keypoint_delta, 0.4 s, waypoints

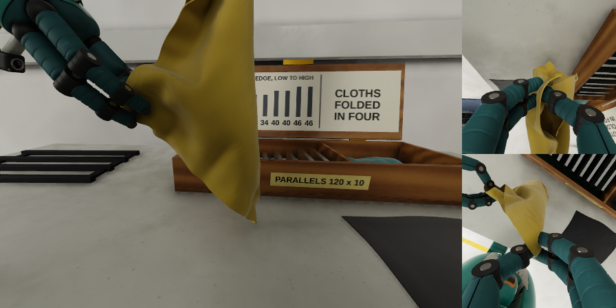R 21 -152 200, 2 100 1, 89 -2 46, 0, tips 0 -9 146, 12 1 147, -12 1 147. L -106 7 210, 63 78 -4, 8 -2 100, 0, tips 0 9 147, 12 -3 148, -12 -5 148. Base. Head 5 16. Camera 176, 0 28 96, 100 0 0

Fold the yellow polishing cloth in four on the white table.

R511507499497501494499501507t500509495i500492496m500492496 L497465501469522502469522502t500487494i500510496m500511495 B500500500
